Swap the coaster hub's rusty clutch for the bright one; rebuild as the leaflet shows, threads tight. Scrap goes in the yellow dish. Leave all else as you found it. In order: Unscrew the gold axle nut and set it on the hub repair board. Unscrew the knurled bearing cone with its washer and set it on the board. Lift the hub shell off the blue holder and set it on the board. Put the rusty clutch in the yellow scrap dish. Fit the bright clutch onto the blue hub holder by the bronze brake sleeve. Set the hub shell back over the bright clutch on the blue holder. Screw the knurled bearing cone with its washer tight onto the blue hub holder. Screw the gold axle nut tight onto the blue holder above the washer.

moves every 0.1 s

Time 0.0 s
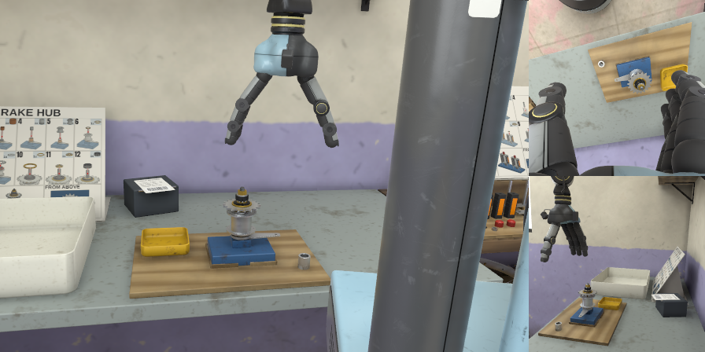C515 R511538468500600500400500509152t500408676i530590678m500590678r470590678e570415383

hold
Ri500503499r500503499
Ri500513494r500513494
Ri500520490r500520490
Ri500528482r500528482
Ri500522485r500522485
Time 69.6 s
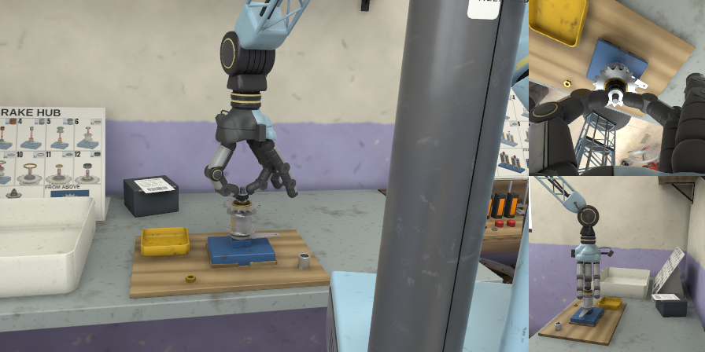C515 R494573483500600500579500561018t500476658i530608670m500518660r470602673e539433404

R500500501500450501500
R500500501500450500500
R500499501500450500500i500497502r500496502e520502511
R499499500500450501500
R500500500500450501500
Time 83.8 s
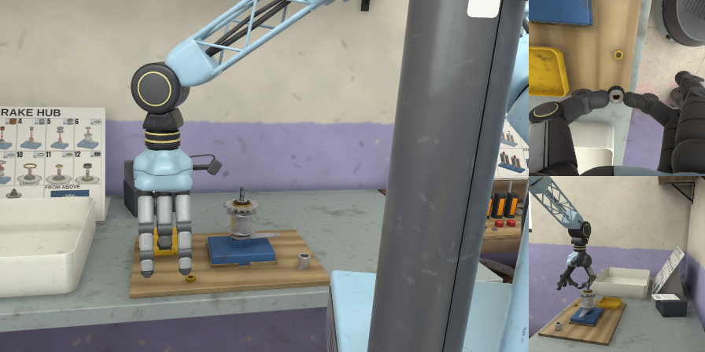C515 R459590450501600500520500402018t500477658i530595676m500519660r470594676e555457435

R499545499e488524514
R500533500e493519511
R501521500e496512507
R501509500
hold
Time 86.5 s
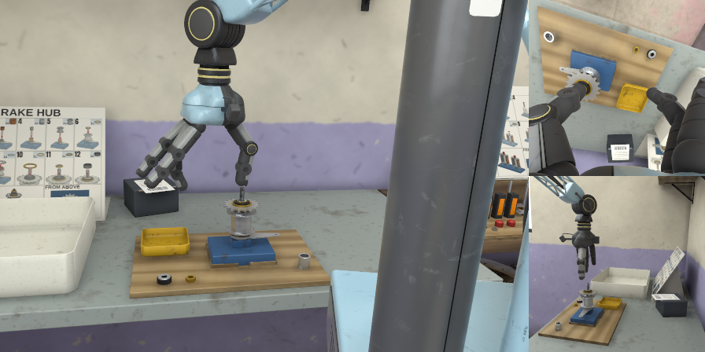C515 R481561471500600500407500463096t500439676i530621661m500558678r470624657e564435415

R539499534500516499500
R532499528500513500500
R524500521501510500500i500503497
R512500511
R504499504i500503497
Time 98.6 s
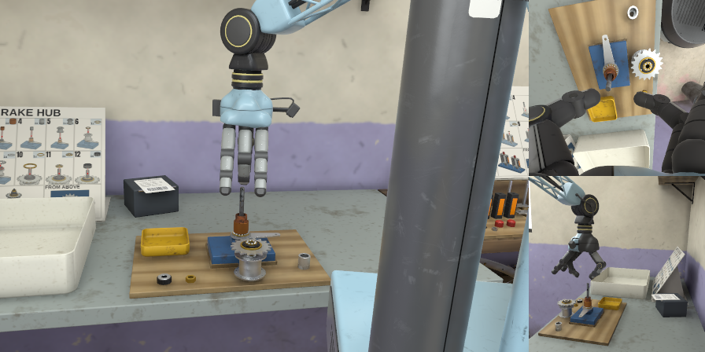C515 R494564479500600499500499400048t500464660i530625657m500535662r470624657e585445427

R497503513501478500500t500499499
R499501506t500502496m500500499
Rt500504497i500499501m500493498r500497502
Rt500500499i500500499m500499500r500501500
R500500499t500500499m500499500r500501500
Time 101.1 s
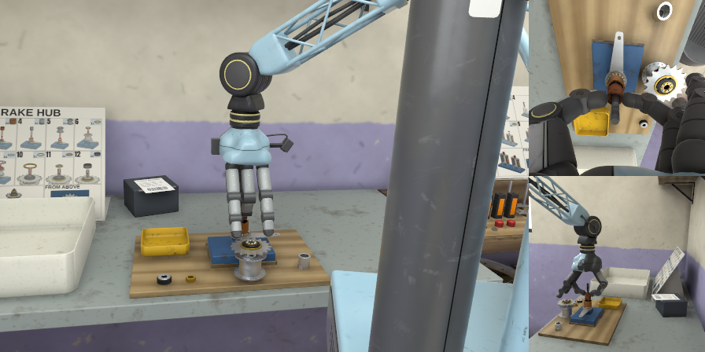C515 R493582482500600500522500402019t500475658i530606671m500517659r470606672e584457437

R500480499i500493504
R501482500
R500488500
R500494499i500496502r500505497
R501498499
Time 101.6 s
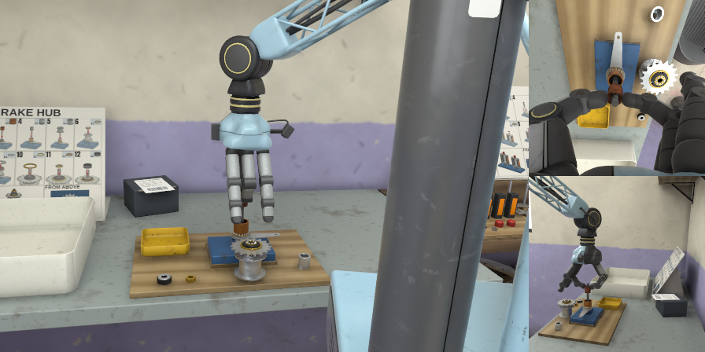C515 R493575482500600500522500402019t500475658i530600674m500517659r470603673e585454434

R502499500
R501499501i500497501
R500498501
R499498501
R499498500i500498501
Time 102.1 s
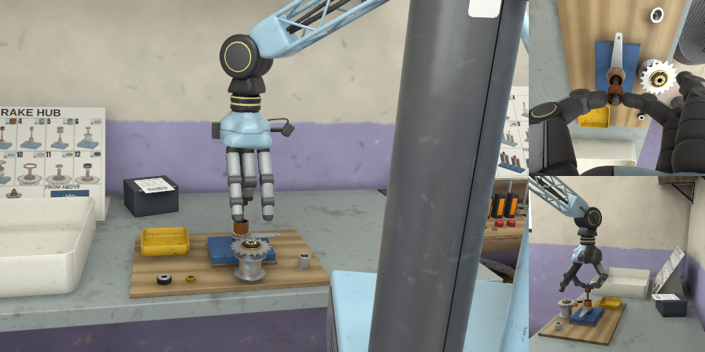C515 R493575482500600500522500402019t500475658i530596676m500517659r470608671e585453434

hold
R499499499
R500498499
R501498499
R501494499
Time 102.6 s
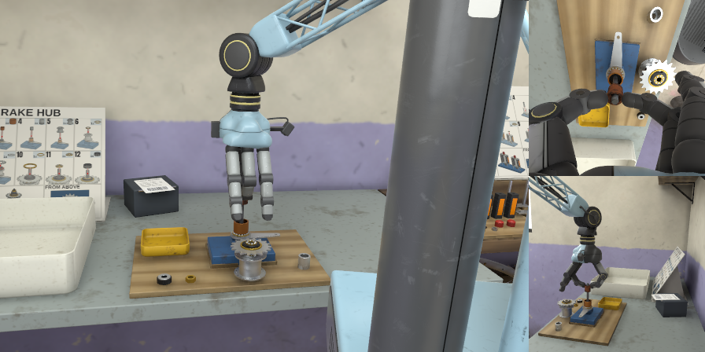C515 R493574482500600500522500402018t500475658i530595677m500517659r470608671e585453433

R501488500
R500479501
R500471500
R500466500
R499465500
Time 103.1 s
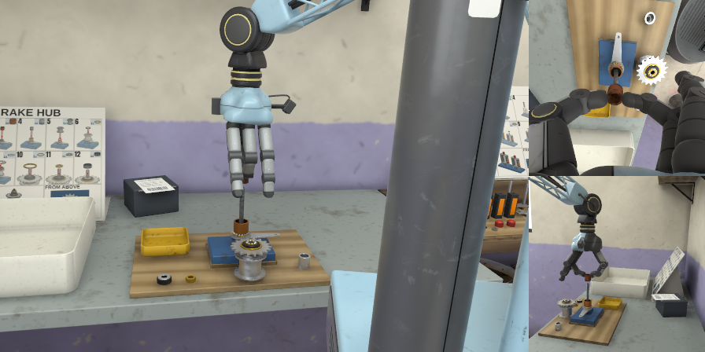C515 R493561482500600500522500402019t500475658i530595677m500517659r470608670e586448429

R487477503
R471492507e481509510
R458508509e470520520
R454516510
R453520510
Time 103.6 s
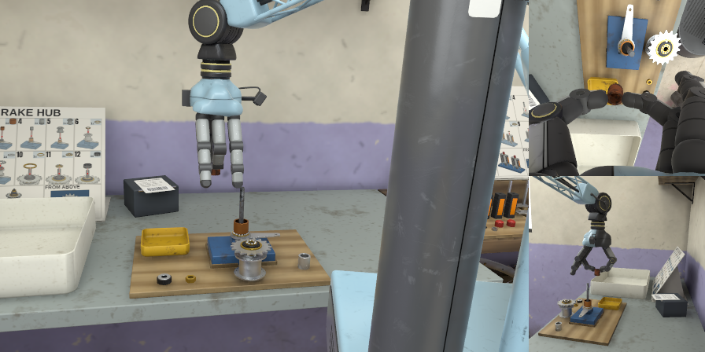C515 R479560485500600499522499402019t500475658i530595677m500517659r470608670e575453434

R452521511
R452523510
R455525510
R464532508
R475540506e477529513
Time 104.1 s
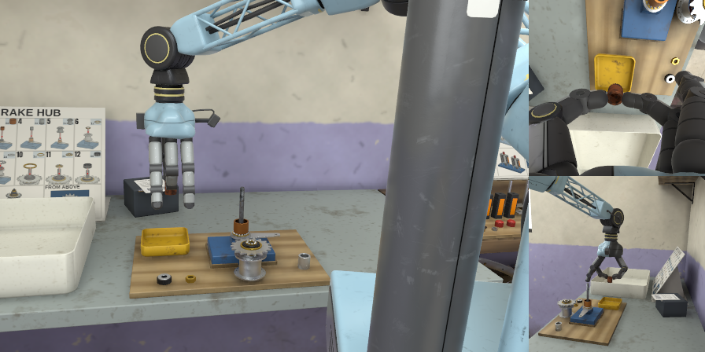C515 R455573489501600499522499402018t500475658i530595677m500517659r470608670e554468441

R488540503e488524511
R497533501e495517508
R500518500
R501507499
hold
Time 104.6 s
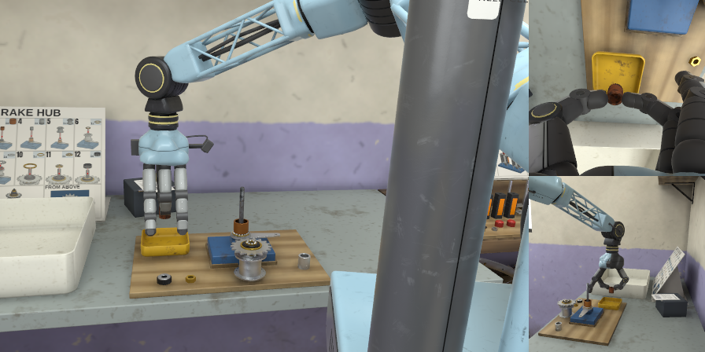C515 R452587490500600500522500402018t500475658i530595677m500517659r470608670e550476445

hold
hold
hold
R501510499
R502521499
R502531499
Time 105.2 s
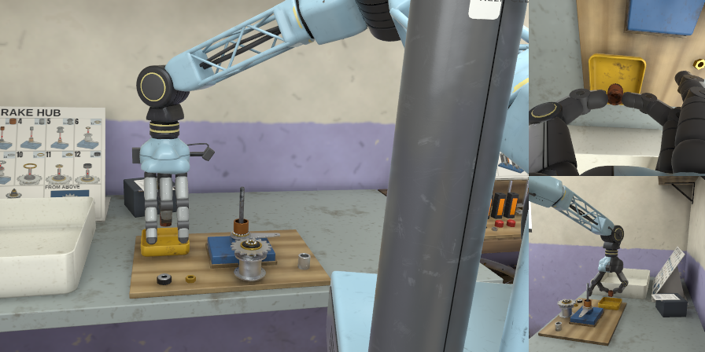C515 R453592489500600500522500402018t500475658i530595677m500517659r470608670e550477446

R502531500
R501526499
R501519500
R500510500
hold
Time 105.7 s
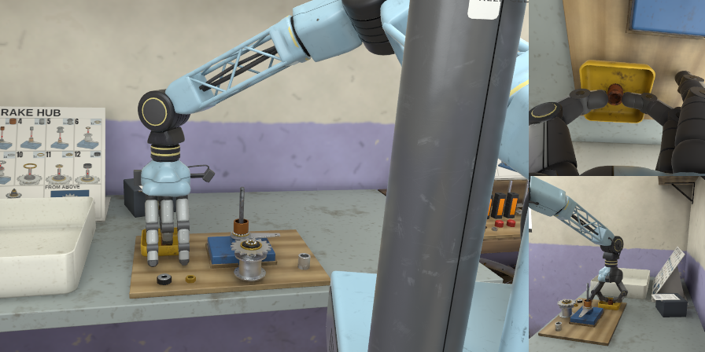C515 R453603489500600500522500402018t500475657i530595677m500517659r470608670e549483448

hold
Rt500506497m500489495
Rt500502499m500496499
R501500500500501500500t500499500m500500501
R500498500m500501500
R500490500t500499500
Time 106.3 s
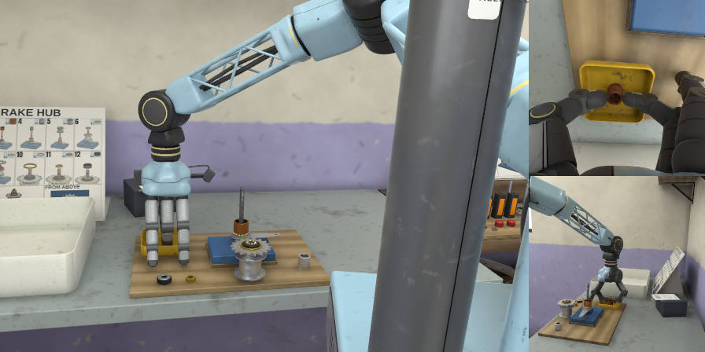C515 R453602489500600500521500402021t500474658i530595677m500518660r470608670e549482448

R500479500t500499500m500501499
R501465500t500497500m500503499e507485495
R501456500t500494500i500515492m500509500r500508494
R503451499t500495500i500520488r500507495
R506449498t500497500i500521487r500513490
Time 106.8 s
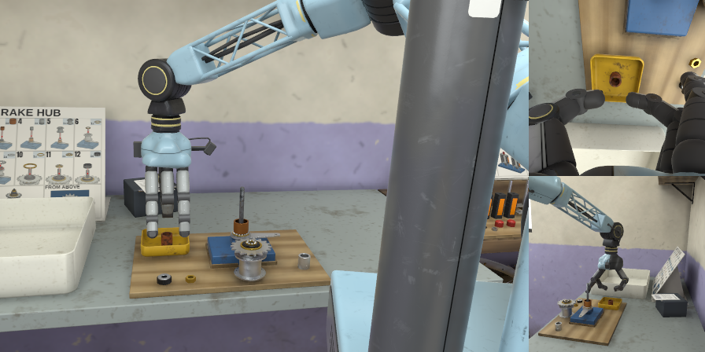C515 R453585489500600500521500402032t500470658i530605671m500525660r470611668e552474444

R517451496i500516489m500503500
R528455495i500512491r500509493
R537462493t500501500i500507494r500505495e535471486
R543468492r500504496e539473485
R548475491i500502498r500505496e540474483
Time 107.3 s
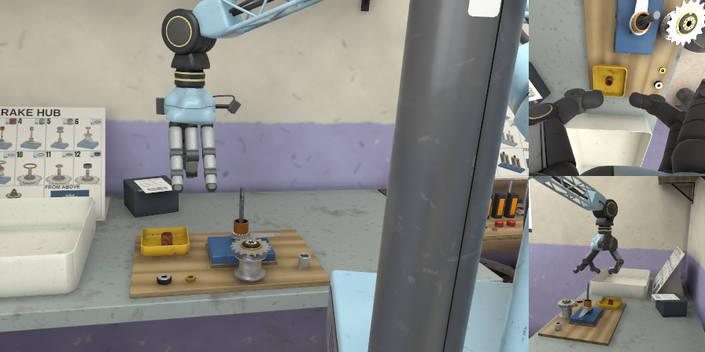C515 R468563487500600501521501402035t500469657i530622660m500528660r470620661e567458437

R550479490i500504496r500503497e540474481
R551484488r500505496e540476480
R552490487r500502498
R552499486i500505496
R551506485
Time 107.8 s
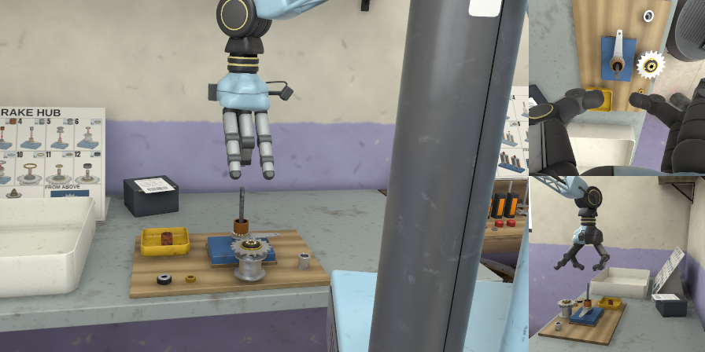C515 R491556482499600501521501402035t500470657i530622660m500528660r470624657e588445426

R550513483i500503497
R548518482
R546522482
R543527484e527499490
R536535487
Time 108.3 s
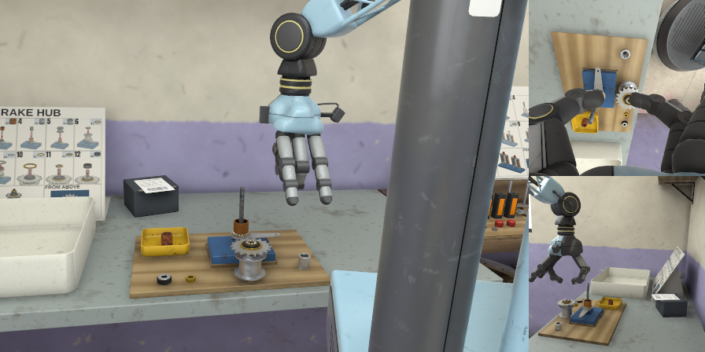C515 R518566474500600500521501402035t500470657i530625657m500528660r470625657e603440418

R527543490
R515550494
R506551498
R501543499
R500531500
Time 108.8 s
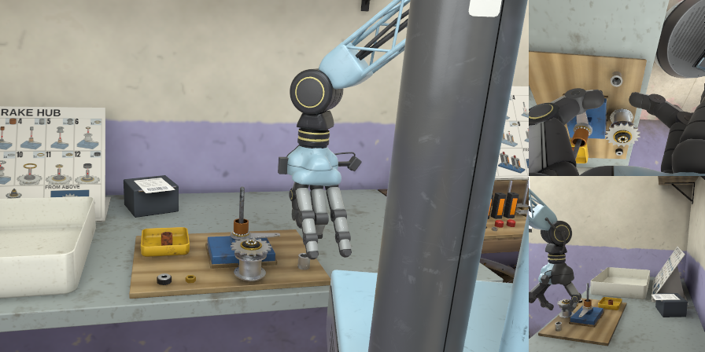C515 R526590471500600500521500402035t500470657i530625657m500528660r470625657e605449426

R500516499
R500506500
hold
hold
hold
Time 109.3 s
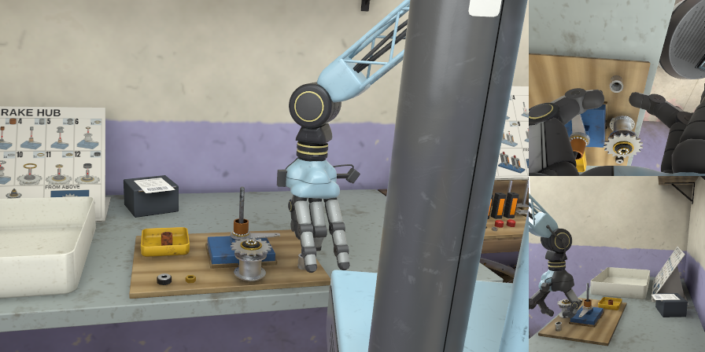C515 R526594471500600500521500402035t500470657i530625657m500528660r470625657e604451428

R500508500t500502500m500499500
R500516499t500505500m500495500
R500519499
R501516499
R501509500t500503500m500495500
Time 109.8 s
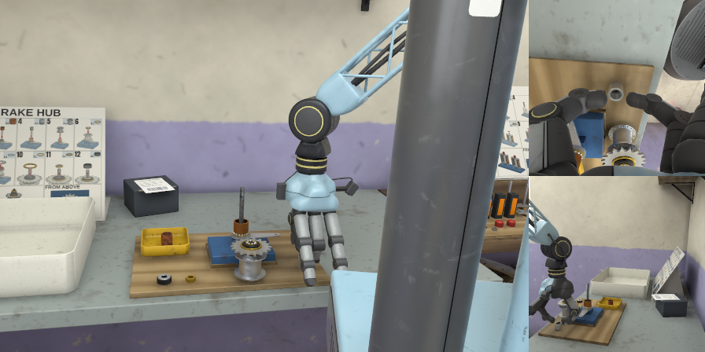C515 R526602471500600500521500402026t500474657i530625657m500523660r470625657e602454431

Rt500502501
R500500500500499500500t500502500m500495500
Rt500503500m500495500
R500500500500499500500t500504500
Rt500504500m500501500
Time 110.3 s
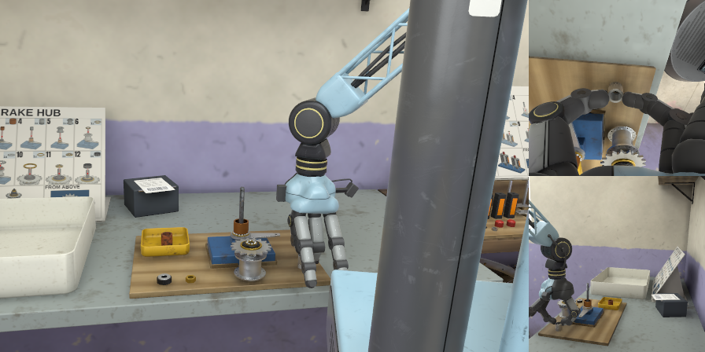C515 R526602471500600500523500403018t500477658i530625657m500518660r470625657e602454432

R500500500500499500500t500500499i500499501m500499499
R500499500t500501498i500496504m500495497r500496503
R500493499i500493506m500494498r500493506e504499497
R500487499t500502499i500493506r500493506
R500482500t500504498i500494505m500495498r500492506
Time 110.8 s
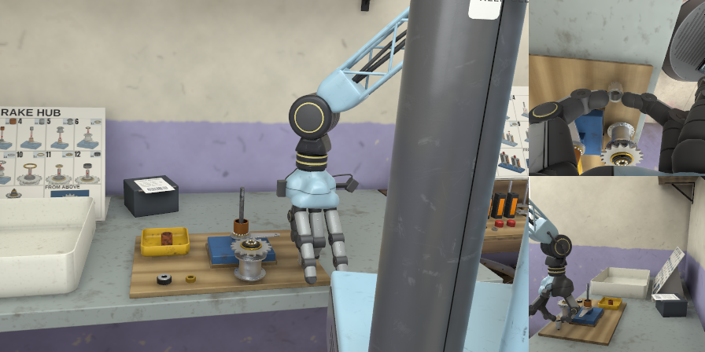C515 R526598471500600500523500403017t500477658i530619662m500517660r470618662e603454430

R500479501t500505498i500493505m500494498r500492506
R500473500i500493505m500493497r500492506
R500466499t500506498i500493505m500492497r500492505
R501457500t500506497i500492505m500491495r500492505
R500451500t500507497i500492505m500490495r500493504
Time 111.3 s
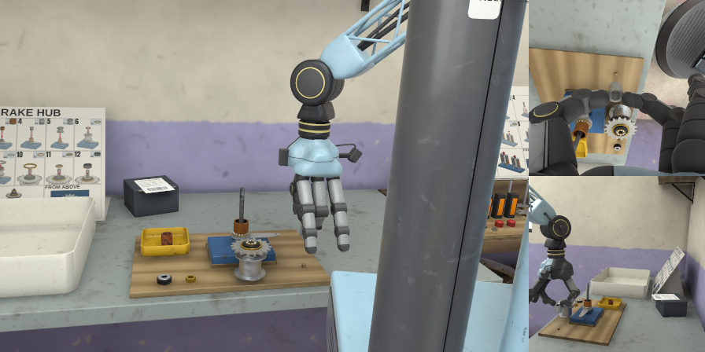C515 R526581471500600500523500403017t500477658i530608670m500517660r470606670e606446422

R497448502i500493504m500489495r500492505
R493449503i500493504r500492504e502483481
R483455507e495490490
R473462511500501500500i500494503e487496500
R461473515r500496501
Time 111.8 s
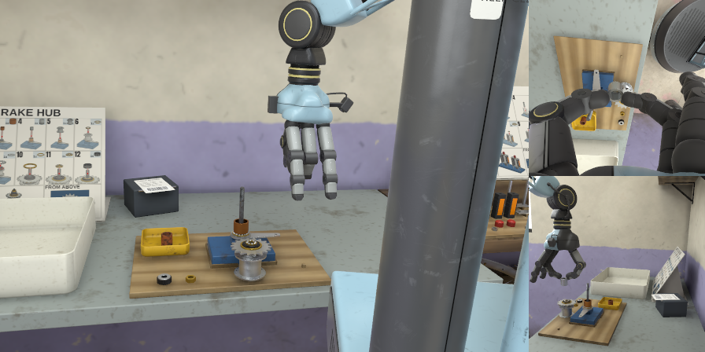C515 R518558474500600500523500403016t500477658i530599674m500517660r470597675e605438414

R455483517500502500500
R452492518i500497501r500498501
R454496518500502500500
R462497515
R472498511
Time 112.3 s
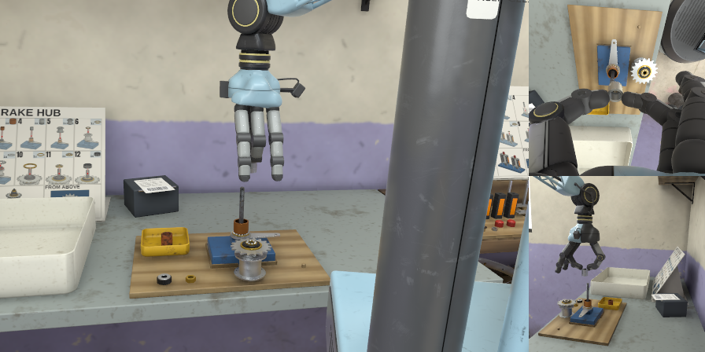C515 R496555482500600499520499402016t500477658i530595676m500517660r470595676e589444425

R485498505
R495499502
hold
hold
R501505499
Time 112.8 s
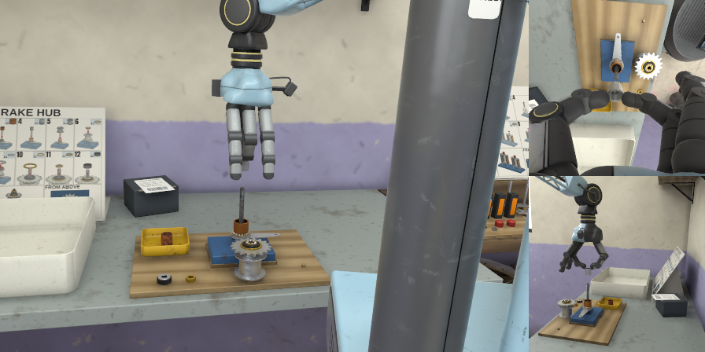C515 R493554483500600500520500402016t500477658i530595676m500517660r470595676e586445426

R500510499
R500515499499500500500
R500516499
R501514499
R501511499
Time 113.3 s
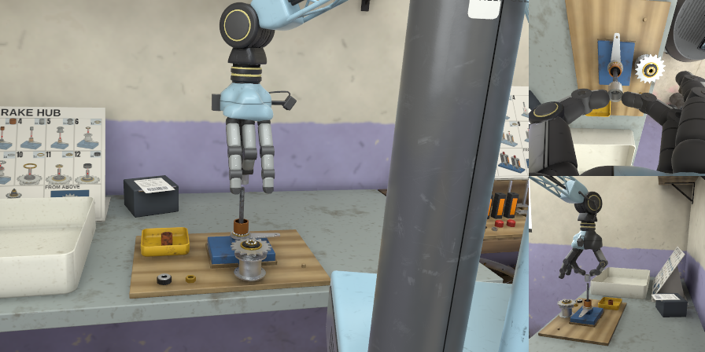C515 R493562482500600499520499402016t500477658i530595676m500517660r470595676e586448429

R500509500
R500507500
R500504500
hold
hold
hold
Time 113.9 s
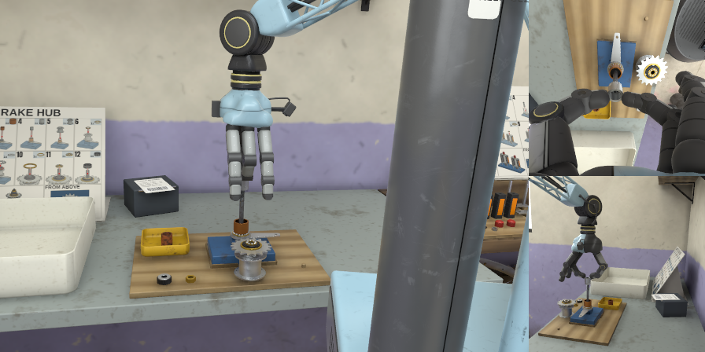C515 R493564482500600499520499402016t500477658i530595676m500517660r470595676e585449430

R500509500
R500519500
R500527500e500514512
R500528500e500514512
R501529500
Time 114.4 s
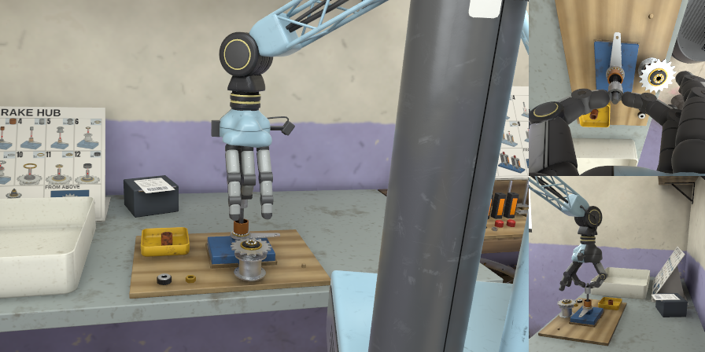C515 R493575482500600499520499402016t500477658i530595676m500517660r470595676e585453434

R500526500
R500519499
R501513499
R500510500
R500509500
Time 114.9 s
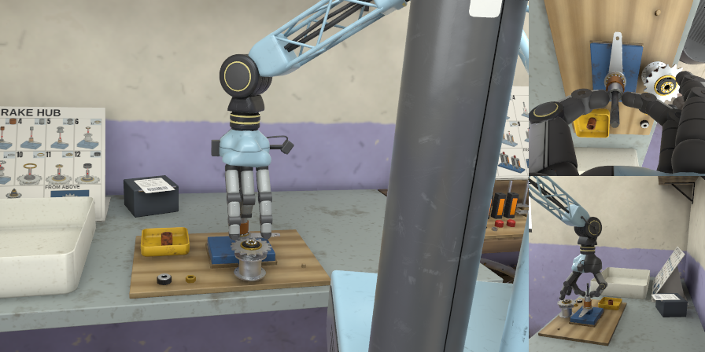C515 R493584482500600499520499402016t500477658i530595676m500517660r470595676e583457437

R500506500
hold
hold
Rt500504498m500494497
R500500500499501500500t500501500m500499500
Rt500499500m500501500
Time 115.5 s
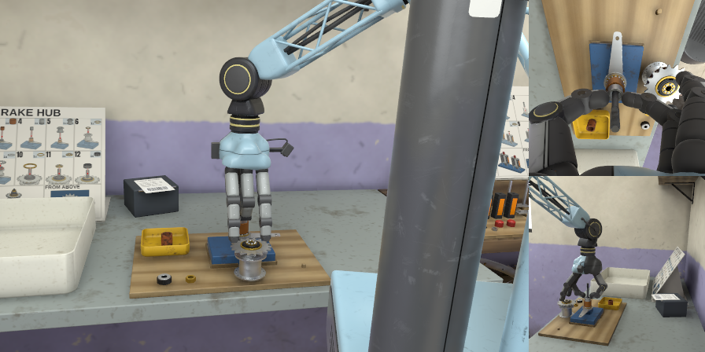C515 R493585482500600498519498402017t500477658i530595676m500517661r470595676e583458437

R500498500500501500500
R500488500t500498500m500502500
R500474500t500497500i500508496m500505500r500508496
R500461500t500494500i500518490m500508500r500519490
R500454500t500492500i500520488m500510500r500520488
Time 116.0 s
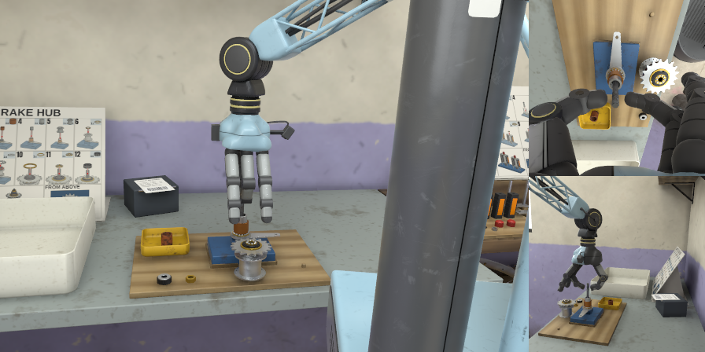C515 R493576482500600499519499402024t500474658i530602673m500521660r470602673e584454434

R501451500t500490500i500518488m500511500r500517489
R501453498500503500500t500489503i500513490m500511501r500511491
R502468489500518500500t500488508i500509493m500512506r500510492e501478480
R504485479499535500500t500489512i500506495m500512511
R506498474499545499500t500487515m500512515
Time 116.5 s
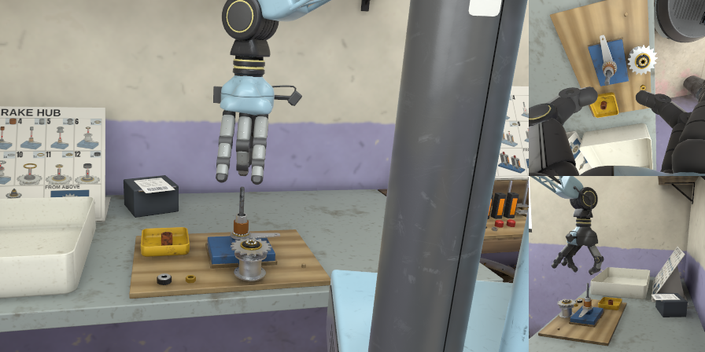C515 R495557477499600499486499401060t500458667i530624658m500541669r470624658e586442423

R506503473499547499500t500488511m500511512r500501499
R506507473500547499500t500488507m500510507
R506511474500547500500t500489502m500510502
R506516475499547500500t500490500m500510500
R505528479499546501500t500494499m500507500
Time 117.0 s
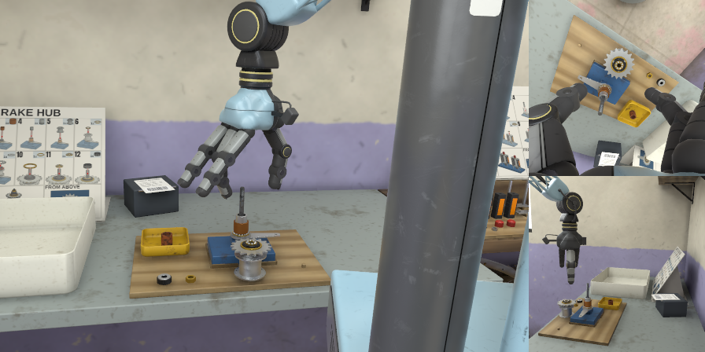C515 R498563463499600499417499444094t500440677i530625657m500557678r470624657e578430409

R504539485499541502500
R503540492499530503500
R501531498499518503500
R501517500500508502500
hold
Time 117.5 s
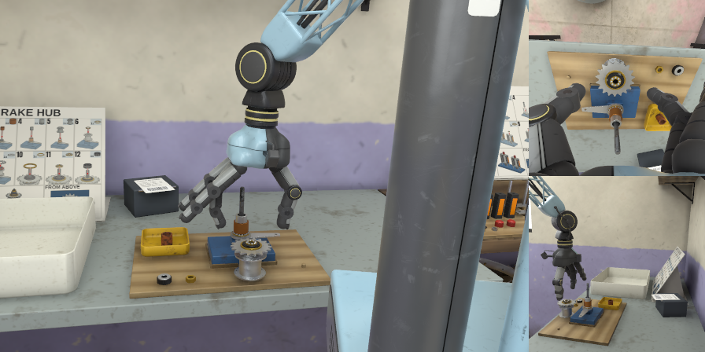C515 R499578461495600499402495481097t500438676i530625657m500559678r470624657e572431411

hold
hold
R499510500500501500500
R499521499
R499531499500501500500
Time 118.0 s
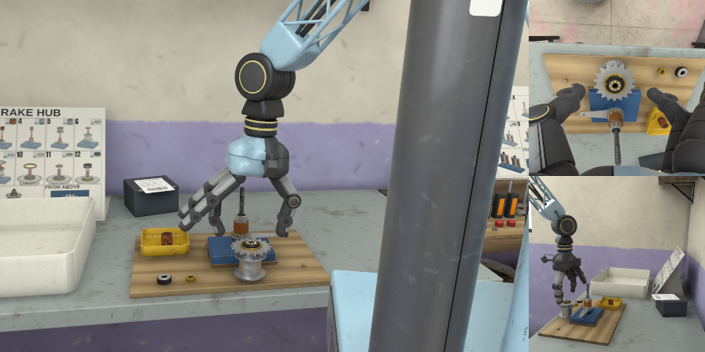C515 R498584460495600499402495481097t500438676i530625657m500559678r470624657e571433413

R500533500
R500534499
R500532500500500500500
R499526499e494515515
R499518500
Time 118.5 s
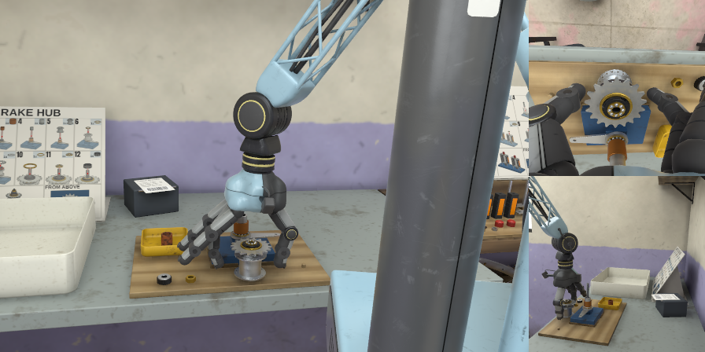C515 R498599460495600499402495482097t500438676i530625657m500559678r470624657e566441422

R499509500
R500503500
hold
hold
R500500500t500504500m500498500
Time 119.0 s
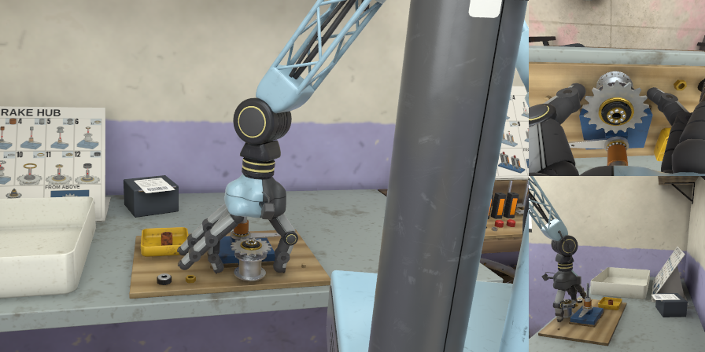C515 R498601460495600499402495482097t500439676i530625657m500559678r470624657e565442423

R500501500t500507500m500495500
R500502500t500506500
Rm500495500
Rm500495500
R500499500500499500500m500495500
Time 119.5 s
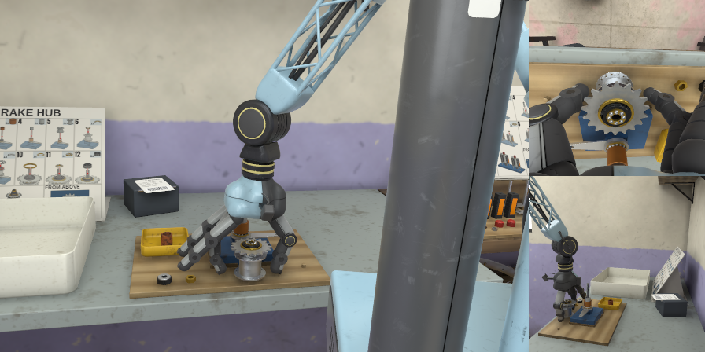C515 R498601460495600499402495482085t500444676i530625657m500552678r470624657e565443424

Rt500503500m500495500
R500500500500499500500t500505500m500495500
Rm500495498
R500500500500499500500t500505500m500495496
Rt500505498m500495493
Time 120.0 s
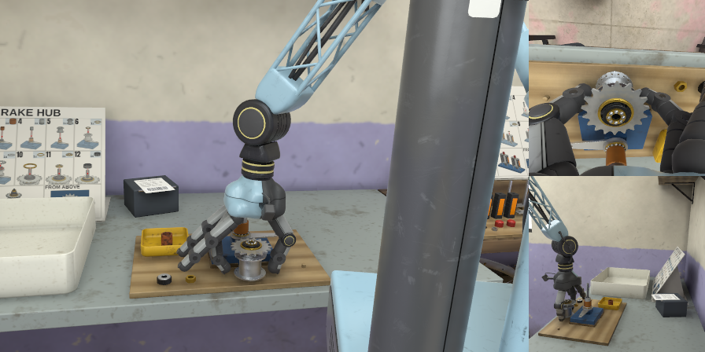C515 R498601460495600499402495480072t500449676i530625657m500544675r470624657e565443424

Rt500505497m500495493
R500500499500499500500t500505495m500496493
Rt500505493m500496493
Rt500505493m500496493
Rt500504492m500496492
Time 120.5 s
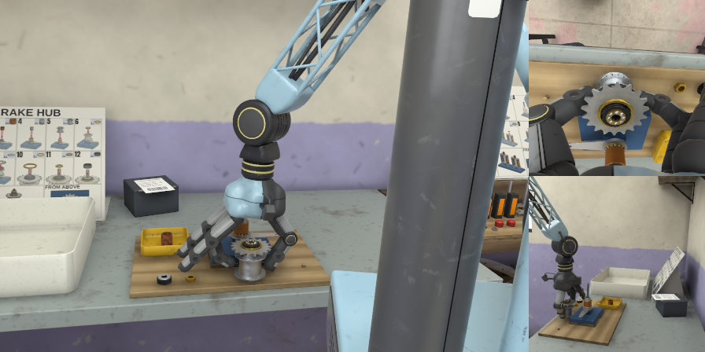C515 R498601460495600499402495479056t500458668i530625657m500536664r470624657e565443424

R500499500500499500500t500504493m500496495
Rm500496497
Rt500502495m500495499
R500500500500499500500t500502496m500495500
Rt500503497m500495500
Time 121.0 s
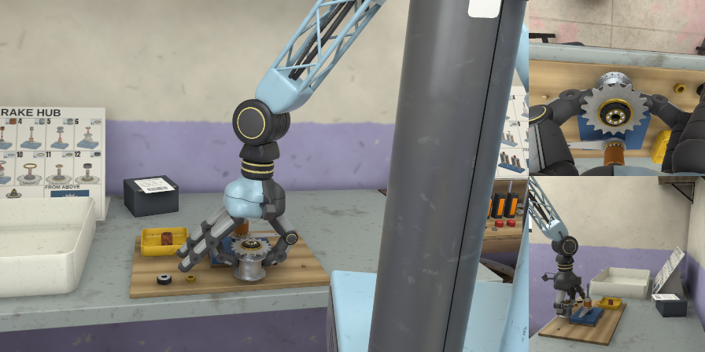C515 R498601460495600499403495477045t500463658i530625657m500531660r470624657e565443424

Rt500504499m500495500
Rt500504500m500495500
R501499500500499500500t500504500m500494500
Rt500500501m500497498
R500499500500499500500t500503499i500495504m500492496r500496504
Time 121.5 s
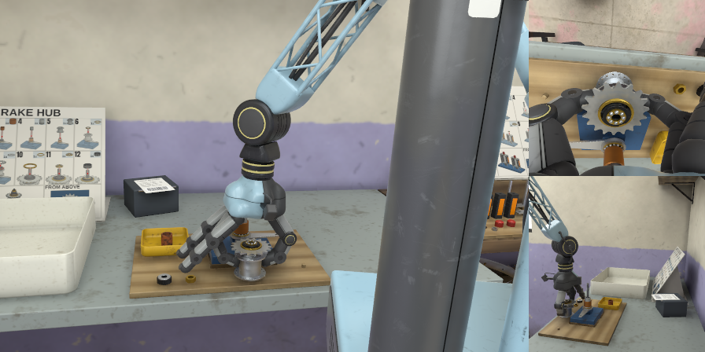C515 R498601460495600499403495476040t500465659i530624657m500528661r470624657e566443424

Rt500507497i500493506m500487493r500493506
R500498500501499500500t500509497i500493506m500485493r500493506
R500491500t500509496i500492506r500492506
R500483500i500492506r500492506
R500476500i500492506r500492506
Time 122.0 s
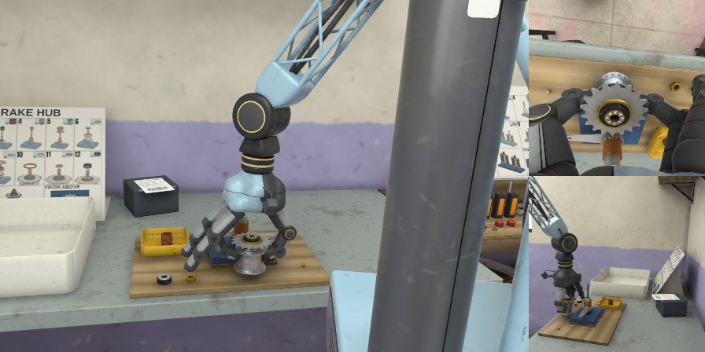C515 R498598460495600499403495475037t500465658i530613666m500526660r470613666e566441422

R501471500i500492505r500492505
R501460500i500492505r500492505
R500450500i500492505r500494504
R500444500i500492505r500493504
R500443501
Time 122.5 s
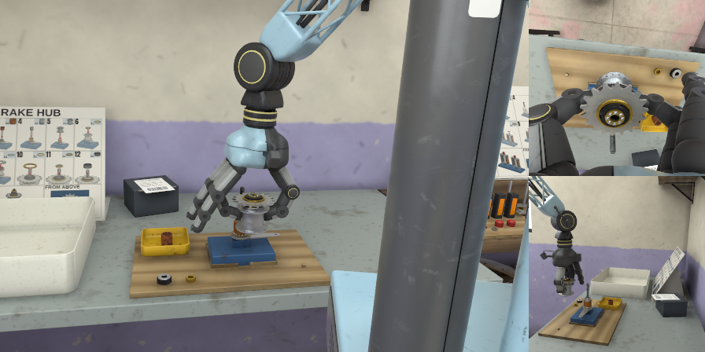C515 R498575460495600500403495475037t500465658i530602674m500526660r470603673e572431411

R498446510499500500500i500496502m500487495r500497501
R495453522t500508496r500497501
R491471537
R488487546i500499500r500496502
R490497544i500498500m500486494r500496502
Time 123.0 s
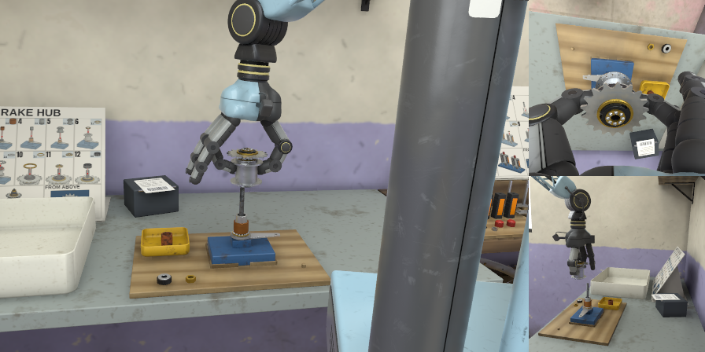C515 R494559476495600499403495475037t500466658i530598675m500526660r470598675e574431410

R493499534
R496499518i500497501r500497501
hold
hold
hold
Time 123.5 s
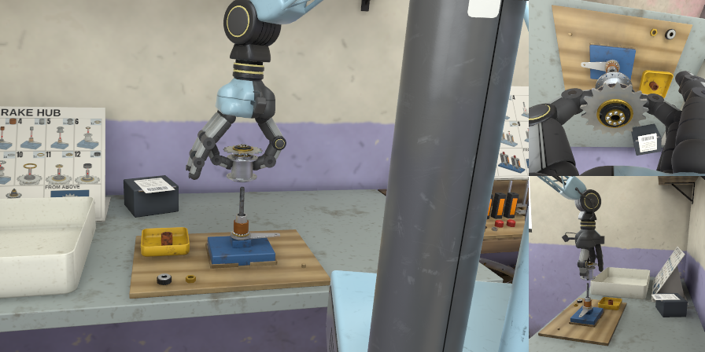C515 R492559482495600499403495475037t500465658i530595676m500526660r470594677e573435416

hold
hold
R501504500
R501509500
R501515500
